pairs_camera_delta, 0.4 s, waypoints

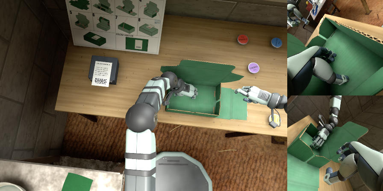R 404 2 955, -44 -3 90, -77 -50 -40, 31, tips 13 10 91, 13 70 91, 5 36 62, -8 34 55. L 190 1 1055, -1 21 98, -99 -12 1, 60, tips 13 -3 104, 17 -80 105, 4 -71 104, -11 -75 102. Base. Camera 1040, 1 -22 -97

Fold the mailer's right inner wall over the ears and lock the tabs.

R: position x=+28 y=+7 z=+26 rotation rx=-4.4 ry=+7.3 rz=-1.7 grip=-1 thumb thumb_x=+0 thumb_y=+0 thumb_z=+0 index index_x=+0 index_y=-1 index_z=-1 middle middle_x=+0 middle_y=+0 middle_z=+0 ring ring_x=+0 ring_y=+0 ring_z=+0 | L: position x=-2 y=+7 z=+15 rotation rx=-0.4 ry=-1.9 rz=+0.4 grip=+1 thumb thumb_x=-1 thumb_y=-2 thumb_z=+0 index index_x=+0 index_y=+1 index_z=+0 middle middle_x=-1 middle_y=-4 middle_z=+1 ring ring_x=+0 ring_y=+0 ring_z=+0
